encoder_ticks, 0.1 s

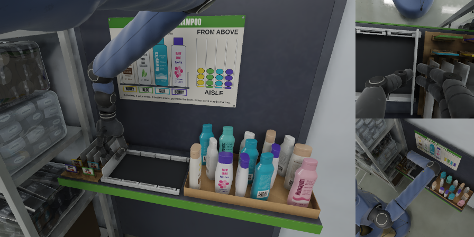R joints 93 11 -125 95 -54 1 83, 714 40 64, -2 3 -100, 0 100 3, 6, tips 0 -15 176, 15 14 178, -15 14 178. Torso joints 910. Base. Camera 59 -416 605, 87 23 -45, 24 -97 -2
3110,2173,626,3126,1434,2063,2990,6,0,-15,176,15,14,178,-15,14,178,910,0,0,2048

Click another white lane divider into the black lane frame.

3110,2173,626,3126,1434,2063,2990,8,0,-16,176,15,15,178,-15,16,178,910,0,0,2048
